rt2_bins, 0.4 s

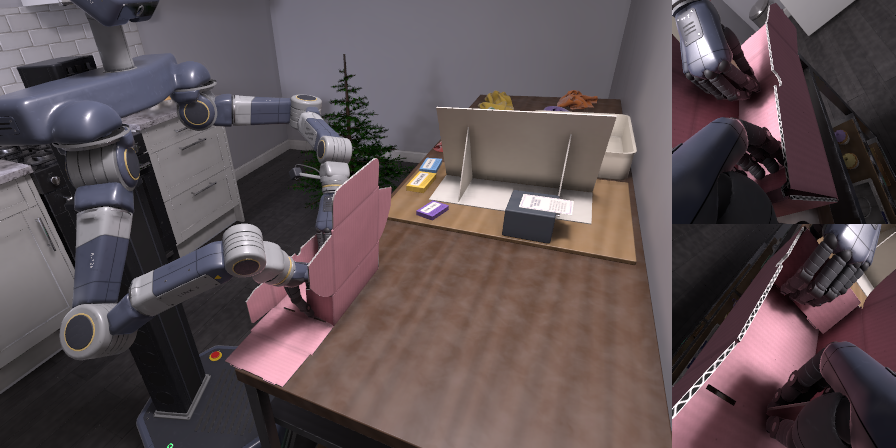R 455 -238 19, 19 -7 -98, 43 90 2, 0, tips 16 38 124, 21 50 125, 4 51 123, -13 50 121, -27 51 109. L 470 -43 34, 11 4 -99, 10 99 5, 55, tips 15 -12 124, 21 -81 125, 4 -82 126, -12 -82 121, -28 -84 109. Base. Camera 640 -878 587, -16 86 -49, 99 14 -8

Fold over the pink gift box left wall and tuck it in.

0 128 128 128 128 128 128 255 128 128 128 128 128 128 128 128 128 128 128 128 128 128 128 149 117 120 127 129 89 134 128 125 128 128 128 128 128 125 128 128 127 129 128 131 128 128 128 128
